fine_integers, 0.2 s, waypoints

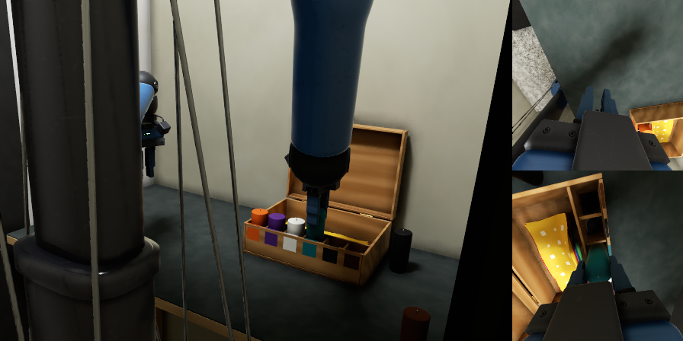R 493 -65 138, 0 0 -100, -100 0 0, 43. L 354 366 203, 0 0 -100, 92 -39 0, 18. Base. Camera -446 -421 527, 84 47 -27, 50 -86 4
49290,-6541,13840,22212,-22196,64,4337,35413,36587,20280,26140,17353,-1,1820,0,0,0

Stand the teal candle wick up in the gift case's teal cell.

49303,-6533,13377,22219,-22204,70,3436,35409,36581,20284,26141,17353,0,1820,-2,-10,-2
